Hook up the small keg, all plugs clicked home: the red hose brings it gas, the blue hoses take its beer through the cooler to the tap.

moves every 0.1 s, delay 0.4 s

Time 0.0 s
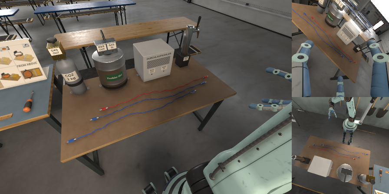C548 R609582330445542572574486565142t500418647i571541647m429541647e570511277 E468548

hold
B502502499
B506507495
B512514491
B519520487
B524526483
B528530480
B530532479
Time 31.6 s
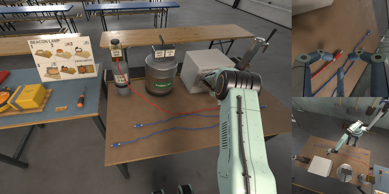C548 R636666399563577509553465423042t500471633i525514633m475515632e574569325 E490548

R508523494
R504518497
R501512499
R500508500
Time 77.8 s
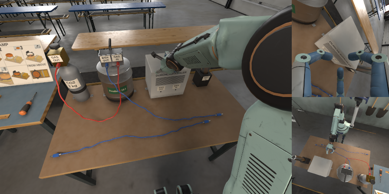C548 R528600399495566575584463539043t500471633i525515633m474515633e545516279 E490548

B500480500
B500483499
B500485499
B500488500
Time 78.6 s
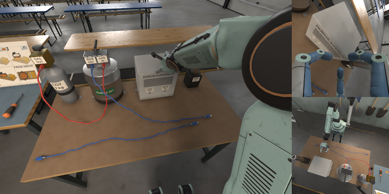C548 R528600399495566575584463539043t500471633i525515633m474515633e545516279 E490548

hold
R500503499500500501500
R500507498499501503500
R501513497498503507500
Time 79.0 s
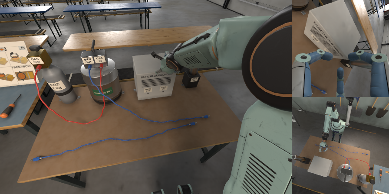C548 R528600399495566575584463539043t500471633i525515633m474515633e545516279 E490548

R501518496498504509500
R503522496498505511500
R506524497498507511500
R511523499499509510500
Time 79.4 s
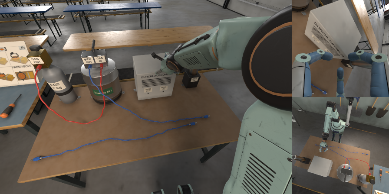C548 R528601399494567574585465539043t500471633i525515633m474515633e545516279 E490548

R515521500500510509500
R519522502501513507500
R524522503502515506500
R531525503501517505500
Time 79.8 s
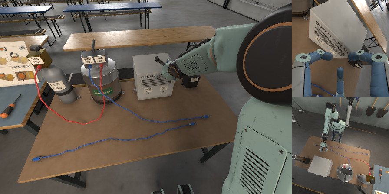C548 R529610398490568573592479532043t500471633i525515633m474515633e545517283 E490548

R534524502501517503500
R537526501500518501500
R539527500500518500500
R540526498499518499500
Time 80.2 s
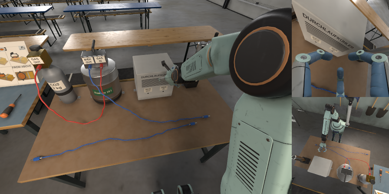C548 R535618398493566575598490518043t500471633i525515633m474515633e546520288 E490548

R540526496498518499500
R539526493498519498500
R537526492497518497500
R536527489496518497500
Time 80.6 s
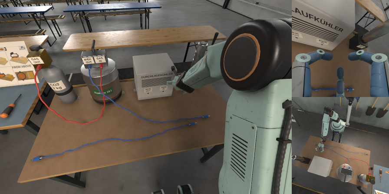C548 R551629399510566575600494492043t500471633i525515633m474515633e548525295 E490548

R534526488495518497500
R533526485494518497500
R531527483493517497500
R527527481492517498500
